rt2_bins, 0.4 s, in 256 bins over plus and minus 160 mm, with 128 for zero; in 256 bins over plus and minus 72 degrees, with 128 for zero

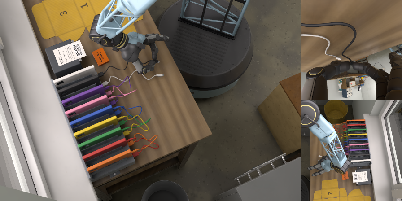R 487 -114 779, -20 65 -74, -98 -12 15, 5, tips 0 -16 157, 30 110 168, 0 12 160, -30 95 176. Camera 1074 108 2052, -31 -13 -94, -38 92 0

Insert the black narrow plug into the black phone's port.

0 140 112 158 141 146 79 255 128 130 127 128 121 132 128 126 127 128 128 128
